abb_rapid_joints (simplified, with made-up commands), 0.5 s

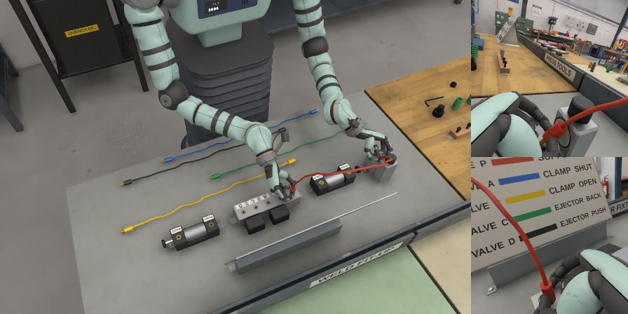R joints 31 4 -40 70 -23 -51 149, 580 9 48, 57 61 -55, 72 -69 -3, 2, tips 15 28 90, 16 48 92, 5 38 53. L joints 18 13 -13 83 -22 -67 159, 580 305 57, 83 -10 -54, -9 -99 6, 1, tips 13 -29 89, 15 -48 91, 5 -38 53. Torso joints 245. Base. Camera 1046 -336 969, -57 20 -80, 37 93 -2
T_ROB_R: MoveAbsJ [31.2,4.0,-39.5,70.1,-23.1,-50.9,149.4], v10, fine, tool0;
T_ROB_R: g_MoveTo 2.3;
T_ROB_R: Set_thumb [14.5,28.1,90.3];
T_ROB_R: Set_index [15.6,48.1,91.8];
T_ROB_R: Set_middle [5.3,37.7,52.6];
T_ROB_L: MoveAbsJ [18.2,13.4,-12.6,83.1,-22.3,-66.8,159.1], v10, fine, tool0;
T_ROB_L: g_MoveTo 1.2;
T_ROB_L: Set_thumb [13.3,-28.8,88.8];
T_ROB_L: Set_index [15.4,-47.7,91.3];
T_ROB_L: Set_middle [5.3,-37.6,52.6];
Set_torso [245.3];
Set_base [0.0,0.0,0.0];

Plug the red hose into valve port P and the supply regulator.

T_ROB_R: MoveAbsJ [31.1,4.1,-39.6,70.1,-23.2,-50.9,149.4], v10, fine, tool0;
T_ROB_R: g_MoveTo 0.1;
T_ROB_R: Set_thumb [12.6,41.4,84.1];
T_ROB_R: Set_index [19.4,30.6,77.9];
T_ROB_R: Set_middle [5.3,37.5,52.6];
T_ROB_L: MoveAbsJ [16.2,12.4,-12.1,81.6,-33.9,-57.9,168.8], v20, fine, tool0;
T_ROB_L: g_MoveTo 0.0;
T_ROB_L: Set_thumb [16.8,-42.6,82.1];
T_ROB_L: Set_index [18.4,-35.3,82.5];
T_ROB_L: Set_middle [5.3,-37.4,52.8];
Set_base [0.0,0.1,0.0];
